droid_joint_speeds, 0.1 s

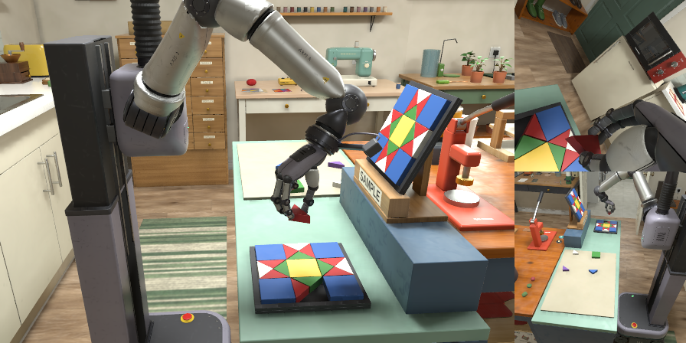R joints 153 22 -19 98 -35 -81 152, 348 -419 946, 0 0 -100, -94 -33 0, 18, tips 12 24 104, 20 54 105, 5 54 105, -9 36 47. Torso joints 703. Base. Camera 232 -1066 1269, 7 93 -36, 100 -7 0

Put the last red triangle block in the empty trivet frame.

[-0.44, 0.20, -0.04, -0.24, 0.08, 0.19, 0.13, 0.96, 0.000, 0.000, 0.000, 0.000, 0.000, 0.000, 0.000, 0.000, 0.000, 0.000, 0.000, 0.000, -0.001, 0.000, 0.000, 0.00]
